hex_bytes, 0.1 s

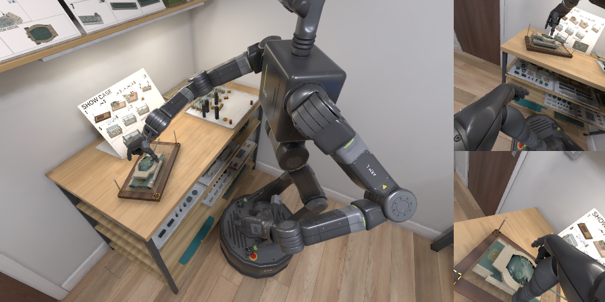R -345 686 648, 1 100 1, -100 1 9, 72, tips 15 -12 123, 15 106 124, 6 44 77, -10 40 70, -22 38 62. L 98 750 435, 12 66 75, 98 -21 3, 96, tips 15 12 123, 21 -106 124, 4 -106 125, -13 -107 122, -28 -104 102. Base. Camera 804, 0 70 71, 100 -1 0

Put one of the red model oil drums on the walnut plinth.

8008008008008008004318008258068027E58098008008008008027ED800800800800800800800800800000800800800800800800800800800800800800800800800800800800
